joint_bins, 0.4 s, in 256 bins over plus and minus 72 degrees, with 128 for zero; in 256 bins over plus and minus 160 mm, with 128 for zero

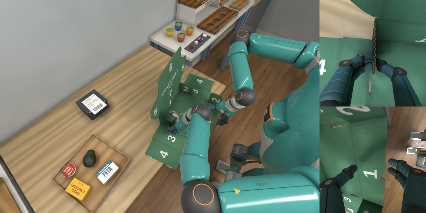R joints 96 35 -86 129 -122 90 115, 356 -18 840, 33 0 -94, -94 -1 -33, 72, tips 0 -45 145, 12 44 146, -12 44 147. L joints 93 58 -84 117 -127 72 1, 520 132 855, 47 -2 -88, 3 -100 4, 0, tips 0 7 145, 12 -7 145, -12 -7 146. Torso joints 443. Base. Camera 402 473 1564, 26 -49 -83, -89 -46 -1

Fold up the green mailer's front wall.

127 128 127 127 127 128 128 146 128 128 128 128 128 128 128 128 128 128 128 128 128 128 128 128 0 128 128 128 128 128 128 128 128 128 128 128 128 128
